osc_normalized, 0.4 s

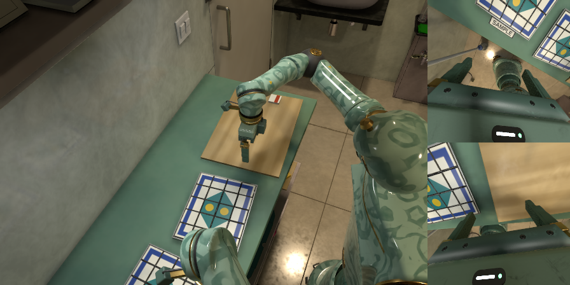R 465 -260 963, 0 1 -100, -16 -99 -1, 110. L 477 250 1087, 1 0 -100, 1 -100 0, 110. Base. Camera 391 454 1801, 17 -64 -75, -98 -18 -8

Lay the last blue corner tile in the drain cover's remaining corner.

[0.000, -0.167, 0.070, 0.000, 0.000, 0.000, -0.99, 0.000, 0.000, 0.000, 0.000, 0.000, 0.000, -1.00, 0.000, 0.000, 0.000]
